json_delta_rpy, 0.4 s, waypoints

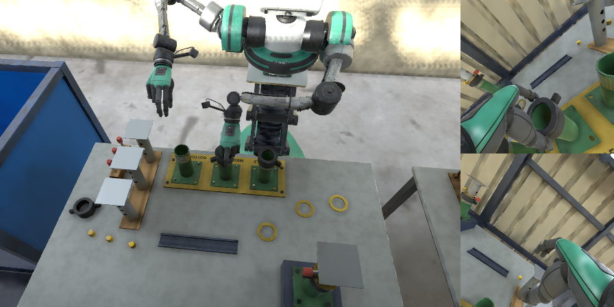R 494 -371 390, 47 5 -88, 88 9 48, 79, tips 15 0 124, 24 93 125, 6 94 126, -10 40 66, -21 39 59. L 506 -172 177, 7 0 -100, -100 -1 -7, 87, tips 15 3 125, 23 -98 127, 7 -100 126, -10 -40 66, -21 -39 59. Base. Camera 1138 -53 1074, -58 -9 -81, -14 99 -1

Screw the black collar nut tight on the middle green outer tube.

{"right": {"position": {"x": 0.1, "y": 0.1, "z": 0.2}, "grip": 0.81, "thumb": {"thumb_x": 0.0, "thumb_y": 0.2, "thumb_z": 0.0}, "index": {"index_x": -0.6, "index_y": -0.5, "index_z": 0.0}, "middle": {"middle_x": 0.0, "middle_y": 0.2, "middle_z": 0.0}, "ring": {"ring_x": -0.1, "ring_y": 0.0, "ring_z": 0.1}, "little": {"little_x": -0.4, "little_y": 0.1, "little_z": -0.6}}, "left": {"position": {"x": -4.8, "y": -8.5, "z": -0.8}, "rotation": {"roll": -0.5, "pitch": 4.0, "yaw": -0.6}, "grip": 0.98, "thumb": {"thumb_x": 0.8, "thumb_y": 5.6, "thumb_z": -0.9}, "index": {"index_x": 1.0, "index_y": -3.9, "index_z": -1.5}, "middle": {"middle_x": 0.0, "middle_y": -0.1, "middle_z": -0.9}, "ring": {"ring_x": 0.0, "ring_y": 0.0, "ring_z": -0.2}, "little": {"little_x": 0.5, "little_y": -0.1, "little_z": -0.2}}}
